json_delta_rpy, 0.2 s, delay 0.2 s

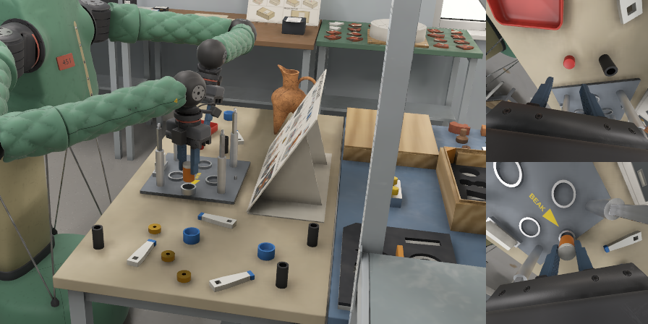R 655 -290 83, 0 0 -100, 94 -33 0, 29. L 566 2 85, -9 -27 -96, 95 -31 0, 52. Camera 1192 -1593 752, -26 87 -42, 95 30 3

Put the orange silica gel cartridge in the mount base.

{"right": {"position": {"x": 0.1, "y": -0.4, "z": -0.3}, "grip": 0.00}, "left": {"position": {"x": 0.0, "y": 1.5, "z": -5.2}, "rotation": {"roll": 0.0, "pitch": 0.1, "yaw": -0.6}}}
